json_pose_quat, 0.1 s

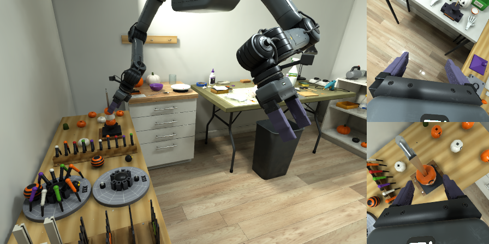R 389 -227 900, 41 -38 -83, -68 -73 0, 74. L 236 631 1086, -9 64 -77, 99 14 0, 94. Base. Camera 715 817 1297, -55 -72 -42, -80 60 2
{"right": {"position": [0.389, -0.227, 0.900], "rotation": [0.105, 0.889, -0.351, 0.274], "gripper": 0.074}, "left": {"position": [0.236, 0.631, 1.086], "rotation": [0.259, -0.617, -0.709, -0.224], "gripper": 0.094}, "base": [0.000, 0.000, 0.000]}

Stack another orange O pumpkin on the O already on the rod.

{"right": {"position": [0.366, -0.217, 0.914], "rotation": [0.106, 0.889, -0.351, 0.274]}}
